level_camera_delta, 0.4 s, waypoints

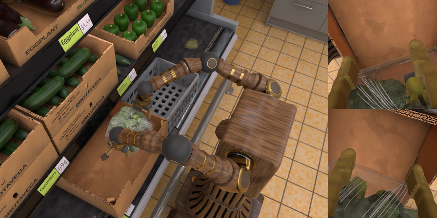R -63 1193 832, -12 99 10, 88 15 -44, 70. L -148 1202 631, -8 97 21, -90 -16 41, 70. Camera 1493, 3 81 58, 100 -4 0

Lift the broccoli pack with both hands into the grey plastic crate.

R504494505497500502499 L512495523502502499499
